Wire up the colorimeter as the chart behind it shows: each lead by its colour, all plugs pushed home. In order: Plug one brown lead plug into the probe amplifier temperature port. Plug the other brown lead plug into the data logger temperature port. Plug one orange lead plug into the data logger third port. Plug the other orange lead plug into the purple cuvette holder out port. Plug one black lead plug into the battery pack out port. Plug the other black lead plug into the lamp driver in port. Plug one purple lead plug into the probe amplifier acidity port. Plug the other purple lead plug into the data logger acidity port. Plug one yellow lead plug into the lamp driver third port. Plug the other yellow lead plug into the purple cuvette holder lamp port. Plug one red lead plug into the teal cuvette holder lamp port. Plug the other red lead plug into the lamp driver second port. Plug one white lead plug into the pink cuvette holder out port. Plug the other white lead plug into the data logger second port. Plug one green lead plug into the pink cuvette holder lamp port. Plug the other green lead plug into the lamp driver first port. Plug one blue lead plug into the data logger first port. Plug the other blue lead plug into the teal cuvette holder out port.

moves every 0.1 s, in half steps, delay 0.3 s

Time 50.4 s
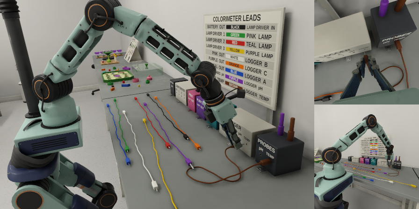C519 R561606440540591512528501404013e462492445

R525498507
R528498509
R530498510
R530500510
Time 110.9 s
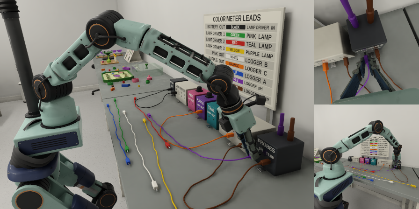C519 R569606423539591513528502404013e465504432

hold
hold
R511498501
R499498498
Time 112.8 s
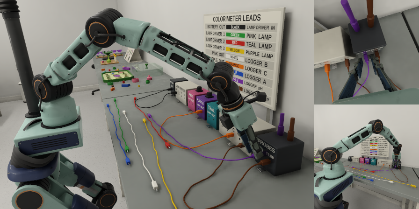C519 R569603423541590513528501404030e464502432

R447480561501476502500
R442496580501472502500
R441502588501470502500
R439504591500468500500
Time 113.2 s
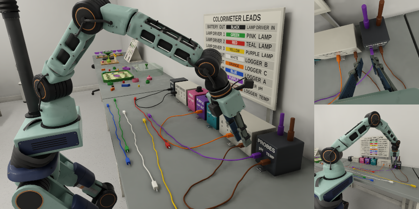C519 R562594427540590515533501406030e456493433

R437504591500466500500
R438504593501466502500
R441504590502468501500
R439504591502468501500
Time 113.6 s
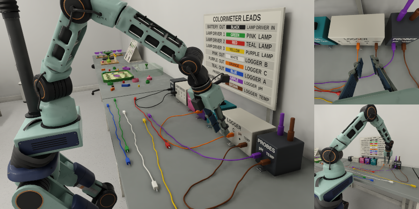C519 R549594445536590523554500416030e448485436

R439504589501468502500
R438504593501468502500
R440504593501468502500
R440504593501466502500
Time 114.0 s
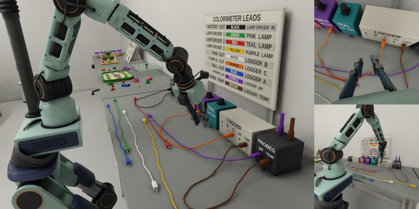C519 R535595465530590531573500431030e443480438

R439504591501466502500e498496507
R439504591502468501500
R439502591502468501500
R440502593500468500500
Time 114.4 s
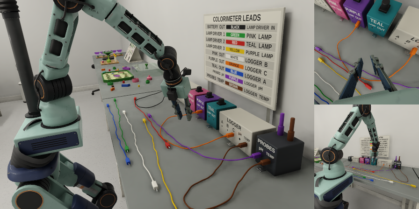C519 R521596486521591537587500451030e441477442

R438504593500468500500
R439504589501468502500
R439504589501468502500
R439504591502468499500
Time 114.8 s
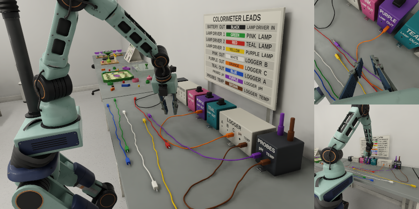C519 R507596506511590541597500474030e441476445

R442508586502468499500
R448512578501468502500
R458518564501470502500
R465526552500472500500
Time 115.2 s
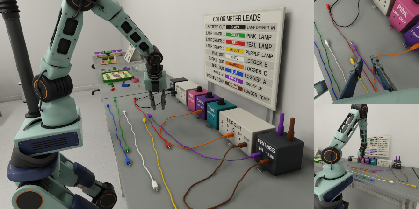C519 R492597528499590543600500501030e444475452

R475530536502476499500
R484530523502480499500
R491522513500488500500
R494514508500492500500
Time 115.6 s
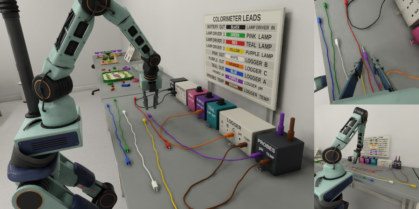C519 R483602541490591541597501523030e452479458

R497506503
hold
hold
hold
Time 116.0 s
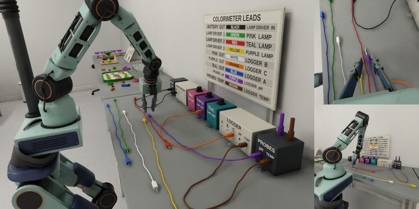C519 R481606544486590540595500532030e457483460

R501506502
R501514504500498500500
R504522505
R503526503
R502524501
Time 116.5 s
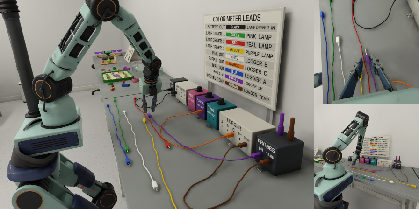C519 R481607544486590540595500532030e458484460

R500518500
hold
R499502498
hold
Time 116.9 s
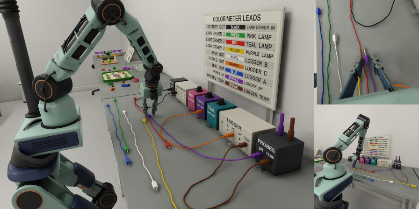C519 R481612545485590540594500533030e461487462

R500500500500500500470
hold
hold
hold
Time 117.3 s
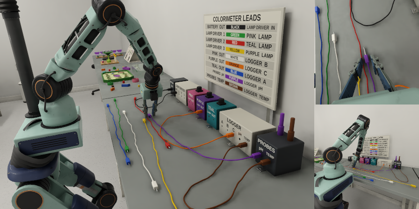C519 R481613545486590540594500533030e462487462

hold
hold
hold
hold
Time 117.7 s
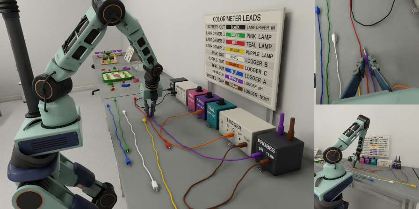C519 R481613545485590540594500533013e462487462

R500490500
R500478500
R503462495500502500500
R507450490500506500500
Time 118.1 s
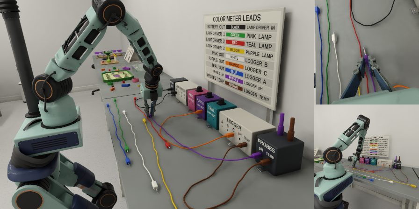C519 R481613545485590540594500533013e462487462

R517450474500512500500
R527460459500518500500
R539476443500526500500
R548490430501534502500
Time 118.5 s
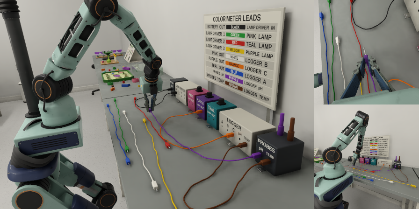C519 R482604543487590541595500530013e457483460

R552496422501536502500
R554498422500536500500
R556496421499538498500
R555496419499538498500
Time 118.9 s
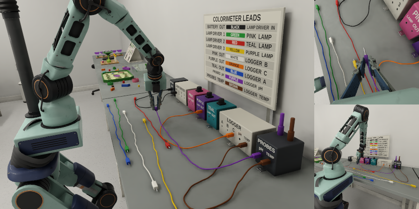C519 R492599530496590543600501508013e449478453

R554496422498538501500
R556498421498538501500
R554496422500538500500
R554496422500538500500
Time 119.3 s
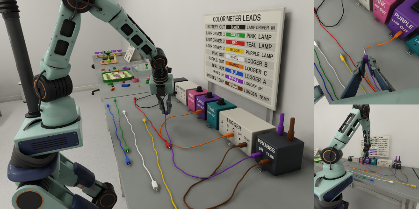C519 R504598512508590542598500480013e444477447

R555496419498538499500
R554496422498538499500
R553494420500538500500
R555496419500538500500
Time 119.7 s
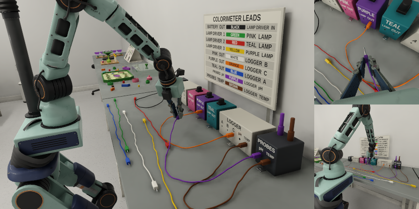C519 R516598495519590538588501452013e441476444

R553498420500538500500
R554496422498538499500
R552496422498536499500
R551498425500536500500
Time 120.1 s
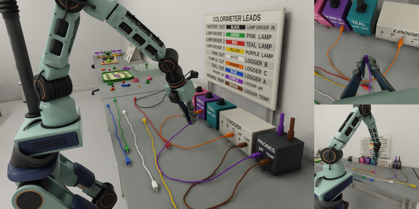C519 R527597479528590532574501432013e442477443

R546504436500532500500
R542510446498530499500
R536518460498524499500
R529524473499520498500
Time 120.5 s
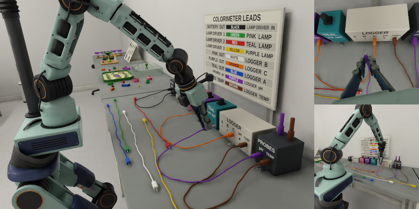C519 R540597461536591522549502413013e445479443

R525524478499516498500
R520522484500512500500
R516514489500510500500
R508510493
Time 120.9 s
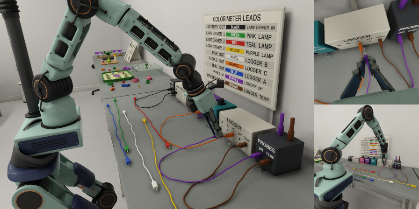C519 R547600453539591516535501406013e450482444

R503504497
hold
hold
hold
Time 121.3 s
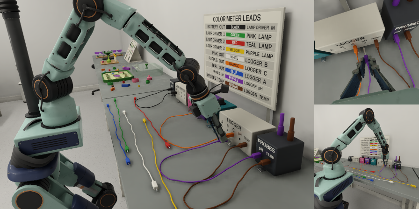C519 R551604450540591513528501404013e454485445

R500500500500502500500
hold
hold
R504500499
R509502495
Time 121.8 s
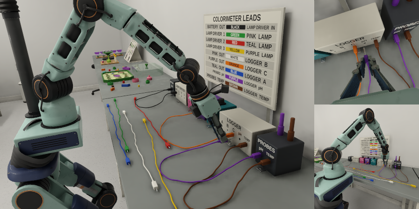C519 R551604450540591512527501404013e454485445

R517504493
R519504494
R518502499
R518500503
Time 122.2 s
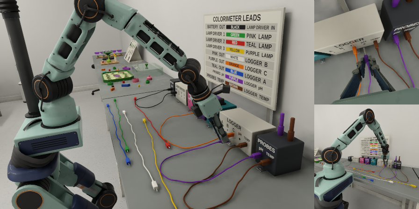C519 R552604450540591512527501404013e455485445

R516500504
R513500502
R509498502
hold
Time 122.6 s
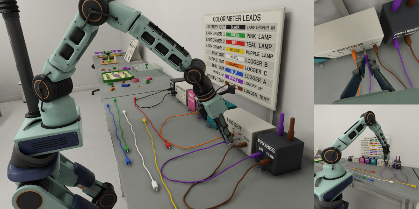C519 R556605450540591512527501404013e458488445

hold
hold
R504498501
R511498503
R520498505
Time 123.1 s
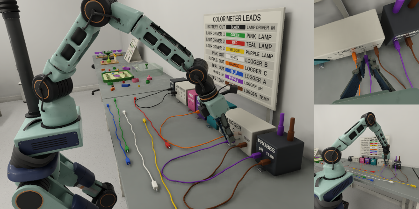C519 R558605450540591512527501404013e459489446

R527498507
R532500509
R536500510499500496500
R536498510
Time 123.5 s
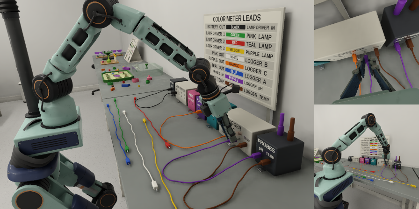C519 R560605451539591513527502404013e460490446

R529498508
R525498507
hold
hold
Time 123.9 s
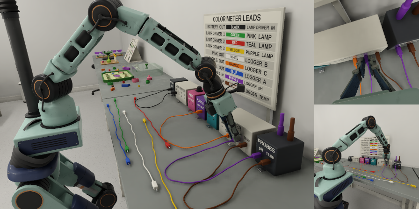C519 R563605451538592512528501404013e463492448

R511498503
R500498500
R498498499
R500498500501500498517
R500498500
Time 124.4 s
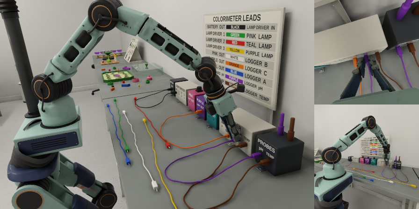C519 R563605452538592512528501404013e463492448

hold
hold
hold
hold
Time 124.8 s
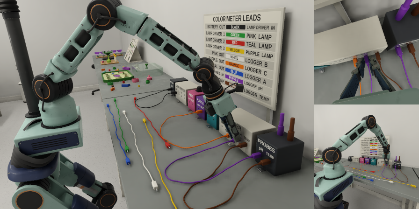C519 R563605451540591512528501404021e462492447

R496492499
R489482497
R479468498
R469458501500496500500
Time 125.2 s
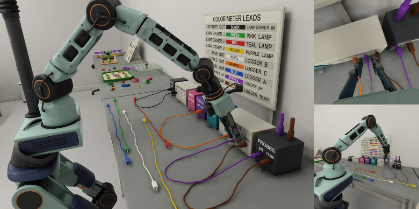C519 R563605451540591513528501404030e462491447

R458458514500488500500
R446468530500482500500
R437484548501474502500
R433496562501468502500
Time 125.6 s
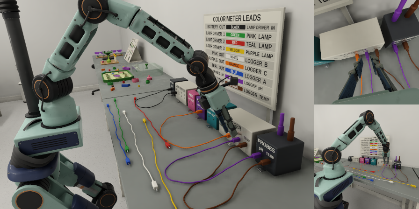C519 R557597451541590513530501405030e457486447

R431504568501466502500
R429506571501464502500
R429504571500464500500
R429504569500464500500
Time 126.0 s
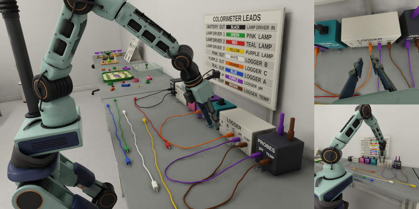C519 R543594463537591521548501413030e447479446

R429506569501464502500
R429506571502464501500
R431504570502464501500
R429504571501464502500
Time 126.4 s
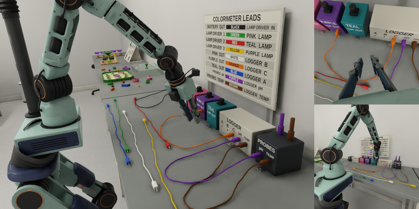C519 R527595478530591530570500429030e440475446

R429504571501464502500
R429506569501464502500
R427504570501464502500
R429504571501464502500
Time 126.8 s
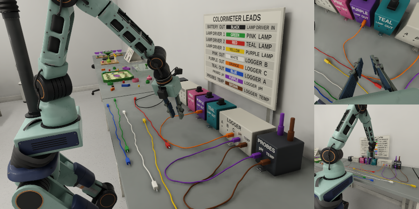C519 R513596492522590536585500448030e436473446

R429504571502464501500
R431506568502464499500
R433508563500464500500
R440514559501466502500
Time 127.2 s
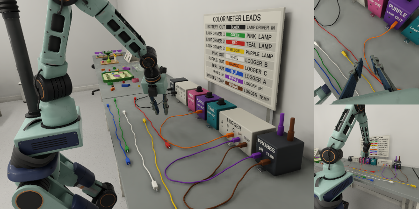C519 R497597507511591541596500473030e434471448

R451522548501470502500
R461528537501474502500
R472530527502478499500
R482528518502482499500
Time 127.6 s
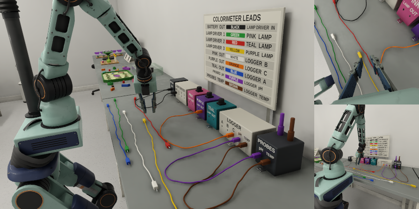C519 R481599522499591542600500502030e437472451

R489520512500488500500
R494512508500494500500
R497506503
hold
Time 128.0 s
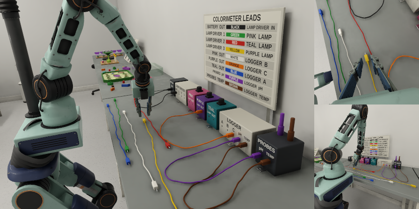C519 R476605527493590542599500517030e445476451

hold
R500506500500498500500
R501514502
R501522502
R500526500
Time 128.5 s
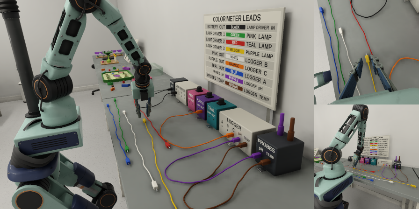C519 R475606528492590542598500519030e447477452

R498524501
R500516500
R500508500
hold
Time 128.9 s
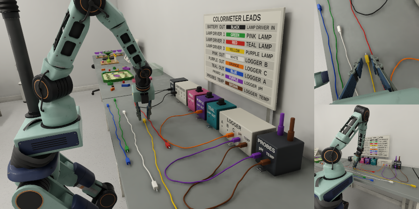C519 R475611529491590542598500520030e450480452

hold
R500500500500500500470
hold
hold
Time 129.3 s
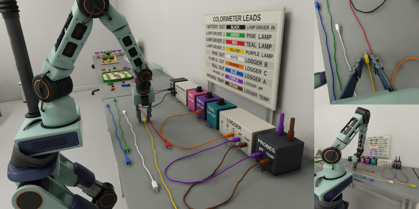C519 R475613529491590542598500520030e452481453

hold
hold
hold
hold
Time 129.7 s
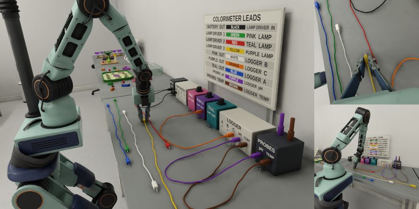C519 R475613529491590542598500520013e452481453

hold
R500490500
R500478500
R502462501500502500500
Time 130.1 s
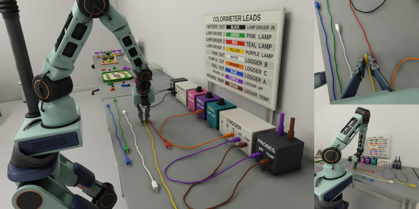C519 R475613529491590542598500520013e452481453

R506450505500504500500
R511450516500510500500
R518460526500518500500
R527476536500528500500
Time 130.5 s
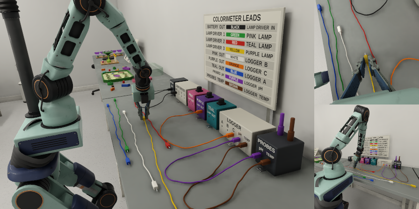C519 R475609529492590542598500519013e448478452

R534488544502534499500
R537496548502536499500
R537496548500536500500
R537494548500538500500
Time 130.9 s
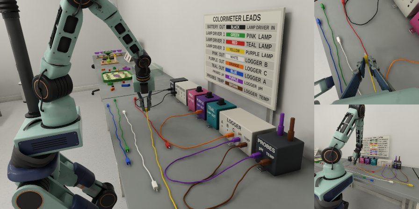C519 R479600534497591542600500506013e442473457

R537496548499538498500
R539496547499538498500
R537496548500538500500
R536494546500536500500
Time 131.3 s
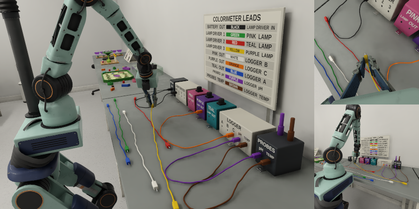C519 R487599544508591542598501478013e442472469

R536494546499536498500
R537496548499538498500
R537496548499538498500
R534496546500538500500
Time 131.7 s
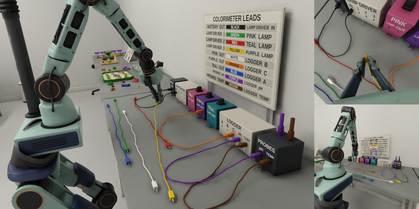C519 R495598554519591537588501452013e440472484

R534494546502538499500
R535494548501538498500
R535496548499536498500
R533502542500534500500
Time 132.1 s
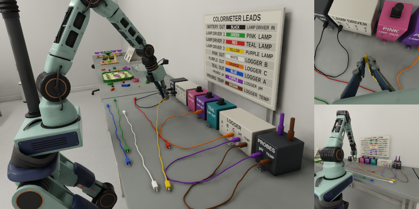C519 R502598563528591531573501432013e436474500

R530508537500532500500
R525516534501528498500
R521524529501522498500
R519526522502518499500
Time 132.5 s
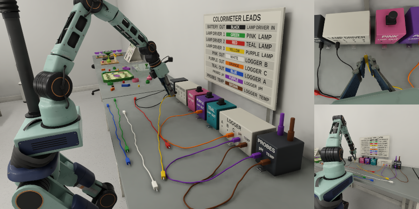C519 R511597575536591521549501413013e432480515

R515524516500514500500
R508518512500508500500
R504510507500506500500
R502504501
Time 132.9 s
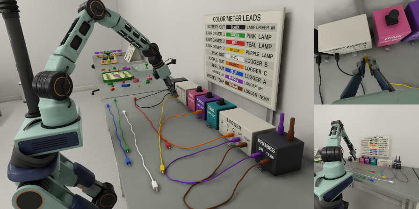C519 R515601580539591514534501406013e432487526

hold
hold
hold
R506502498
